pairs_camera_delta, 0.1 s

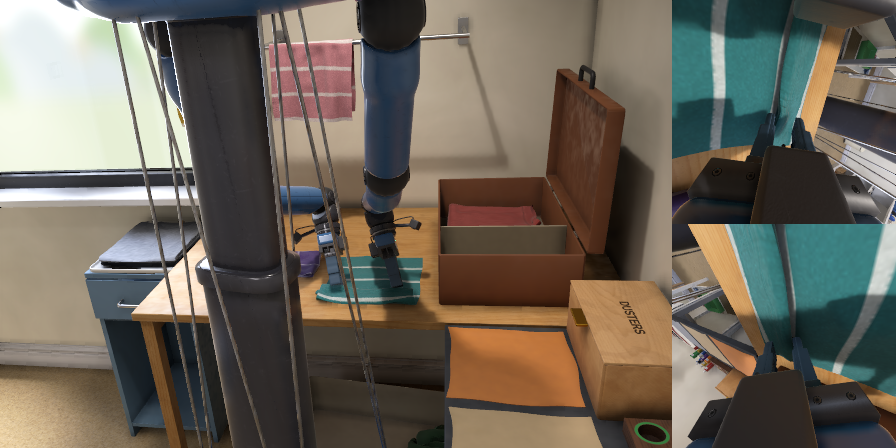R 156 151 1495, 22 95 -23, 18 20 96, 26. L 1 150 1526, 16 96 -23, -18 -20 -96, 27. Base. Camera 1516, -8 -92 -38

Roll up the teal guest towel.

R: position x=+1 y=-8 z=+7 rotation rx=+3.3 ry=+0.1 rz=-0.9 grip=+1 | L: position x=+1 y=-8 z=+7 rotation rx=+3.6 ry=-0.1 rz=-0.5 | base forward=+0 left=+0 turn_left=+0.0
